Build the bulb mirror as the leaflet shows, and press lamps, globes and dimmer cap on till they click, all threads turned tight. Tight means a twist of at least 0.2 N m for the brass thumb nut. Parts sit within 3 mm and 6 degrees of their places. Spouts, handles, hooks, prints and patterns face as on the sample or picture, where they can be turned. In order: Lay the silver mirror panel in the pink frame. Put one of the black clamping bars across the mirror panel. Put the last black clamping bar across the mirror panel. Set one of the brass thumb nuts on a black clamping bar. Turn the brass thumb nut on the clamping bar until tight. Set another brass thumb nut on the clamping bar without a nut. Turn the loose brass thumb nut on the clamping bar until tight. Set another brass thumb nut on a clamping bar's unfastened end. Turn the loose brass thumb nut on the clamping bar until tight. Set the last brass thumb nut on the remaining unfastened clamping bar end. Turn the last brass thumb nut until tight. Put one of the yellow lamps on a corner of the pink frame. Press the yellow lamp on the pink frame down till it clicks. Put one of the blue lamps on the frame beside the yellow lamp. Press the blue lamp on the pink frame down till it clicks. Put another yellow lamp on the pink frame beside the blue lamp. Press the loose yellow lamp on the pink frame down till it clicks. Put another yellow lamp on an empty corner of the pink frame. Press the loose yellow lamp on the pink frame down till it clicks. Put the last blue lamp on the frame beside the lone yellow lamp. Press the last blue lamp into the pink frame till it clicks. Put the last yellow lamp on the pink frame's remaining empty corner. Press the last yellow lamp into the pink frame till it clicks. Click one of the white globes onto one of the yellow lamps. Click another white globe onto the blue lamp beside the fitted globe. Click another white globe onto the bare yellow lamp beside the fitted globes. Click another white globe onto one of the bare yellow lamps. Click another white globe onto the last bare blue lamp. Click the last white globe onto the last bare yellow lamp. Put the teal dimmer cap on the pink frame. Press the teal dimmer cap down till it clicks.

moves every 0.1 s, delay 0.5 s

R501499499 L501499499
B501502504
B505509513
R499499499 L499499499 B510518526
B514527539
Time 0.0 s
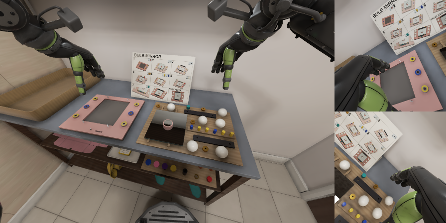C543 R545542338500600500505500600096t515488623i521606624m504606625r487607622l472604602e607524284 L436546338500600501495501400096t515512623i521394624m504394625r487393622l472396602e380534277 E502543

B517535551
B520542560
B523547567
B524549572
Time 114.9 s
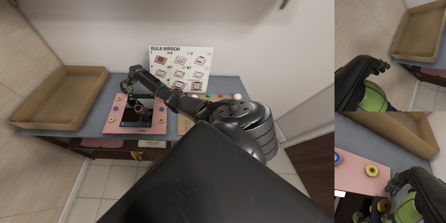C555 R434642389500600500407500538039t510517625i524571625m507570625r490540566l479539560e512597331 L378542261500600500569500428096t515512623i521394624m504394625r487393622l472396602e383530177 E456555

R493499520
R483498501m500499500
R481498485
R489498475
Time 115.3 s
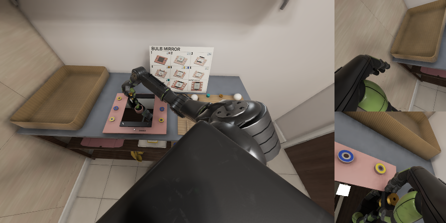C555 R439642387500600501407500537035t516524624i524571625m507576626r490540566l479539560e518601330 L378542261500600500569501428096t515512623i521394624m504394625r487393622l472396602e383530178 E456555

R498499471t504503500
R510499481t506507500
R520499497t502503500
R520499514t500501500
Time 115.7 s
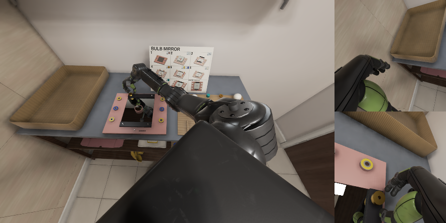C555 R436642393500600500407500538033t515523624i524571625m506570625r490540566l479539560e512595333 L378542261500600500569500428096t515512623i521394624m504394625r487393622l472396602e383530177 E456555

R515500525
R505500527
R493499520t500499500
R483498501
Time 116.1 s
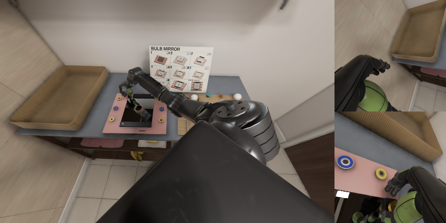C555 R435642384500600501407500538034t515522625i524571625m506570625r490540566l479539560e516601329 L378542261500600500569500428096t515512623i521394624m504394625r487393622l472396602e383530178 E456555

R481498485
R489499475
R498499471t504503500
R510498481t506507499
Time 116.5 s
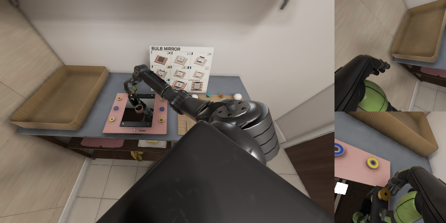C555 R440642392500600500407500538034t515523625i524573626m506571625r490540566l479539560e516598332 L378542261500600500569500428096t515512623i521394624m504394625r487393622l472396602e383530178 E456555

R520499497t502503500
R521500514t500501500
R515500526
R504500527
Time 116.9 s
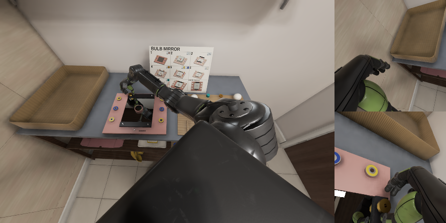C555 R434642389500600500407500538039t510517625i524571625m506571625r490540566l479539560e512597331 L378542261500600500569500428096t515512623i521394624m504394625r487393622l472396602e383530177 E456555

R493500519
R484498501
R482498485
R489498475
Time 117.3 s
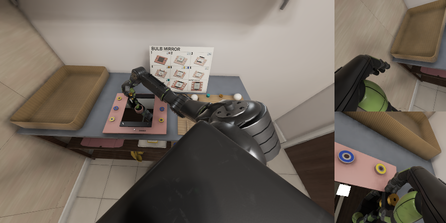C555 R439642387500600501407499537035t516523625i524571625m507576626r490540566l479539560e518601330 L378542261500600500569501428096t515512623i521394624m504394625r487393622l472396602e383530178 E456555

R498499471
R509499481t506506499
R520499497t502502500
R520499514
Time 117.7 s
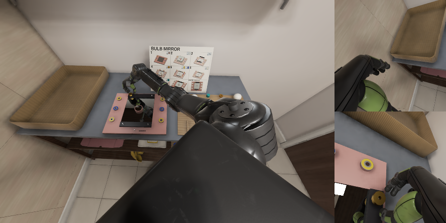C555 R436642393500600500407500538033t515523625i524571625m506571625r490540566l479539560e512595333 L378542261500600500569500428096t515512623i521394624m504394625r487393622l472396602e383530177 E456555

R515500525t499499500
R505500527
R494500520
R483499502i499497500
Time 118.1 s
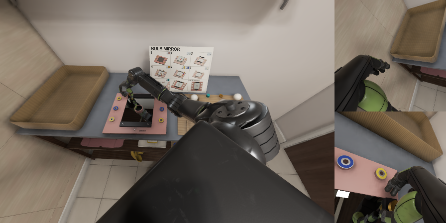C555 R435642384500600501407500538033t515523624i524571625m506571625r490540566l479539560e516601329 L378542261500600500569500428096t515512623i521394624m504394625r487393622l472396602e383530178 E456555

R481498485i500499500
R489498475
R498498471t504503500
R510498481t506506500
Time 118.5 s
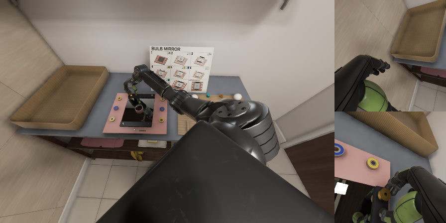C555 R440642392500600500407500538034t515523624i524573626m506571625r490540566l479539560e516598332 L378542261500600500569500428096t515512623i521394624m504394625r487393622l472396602e383530178 E456555

R520499497
R520500514t500501500
R515500526
R505500527
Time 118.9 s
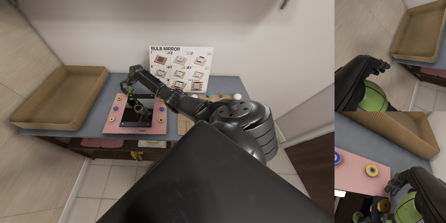C555 R434642389500600500407500538038t510518624i524570625m506571625r490540566l479539560e512598331 L378542261500600500569500428096t515512623i521394624m504394625r487393622l472396602e383530177 E456555

R494500520
R484499502
R481498485
R488498475
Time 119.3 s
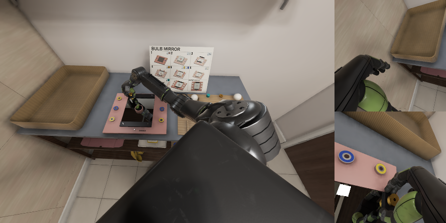C555 R439642386500600500407499537035t516523624i524570625m507576626r490540566l479539560e518601330 L378542261500600500569501428096t515512623i521394624m504394625r487393622l472396602e383530178 E456555

R498498471t504502500
R510498481t507506500
R520499497t502503500
R520500514t500501500
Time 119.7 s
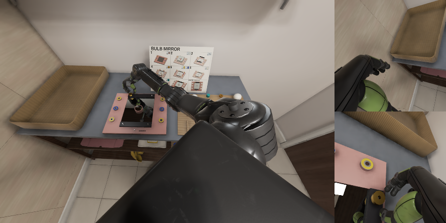C555 R436642393500600500407500538033t515523624i524571625m506571625r490540566l479539560e512595333 L378542261500600500569500428096t515512623i521394624m504394625r487393622l472396602e383530177 E456555

R515500523t499498500i500502500m500500499
R503500515
R492499501m499498499
R491499496i499497500
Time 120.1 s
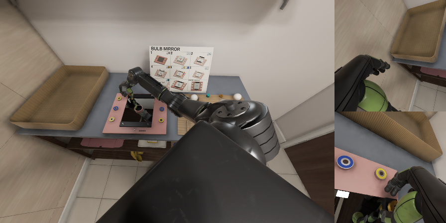C555 R435642384500600501407500538034t515522625i524571625m506571625r490540566l479539560e516601329 L378542261500600500569500428096t515512623i521394624m504394625r487393622l472396602e383530178 E456555

R496498497i500499500
hold
hold
R503500511t500501500i500499500
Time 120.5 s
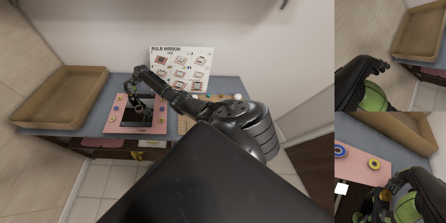C555 R440642390500600500407500537037t515522625i524574626m507572625r490540566l479539560e517599332 L378542261500600500569500428096t515512623i521394624m504394625r487393622l472396602e383530178 E456555

R503500520t500506499i499497500m500498500r500500499l500500499
R494498507t500501500i500499500m500501501l500499500
R485498488m501499500
R489498475
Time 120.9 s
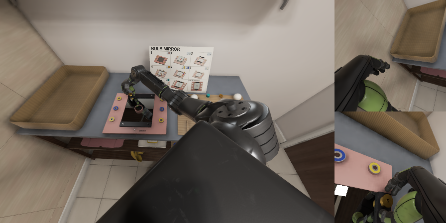C555 R437642389500600500407500538036t515521625i524572625m506572625r490540566l479539560e515599331 L378542261500600500569500428096t515512623i521394624m504394625r487393622l472396602e383530178 E456555

R498499470m500499500
R510498480t507507500l500501500
R521499496t502503500
R521500514
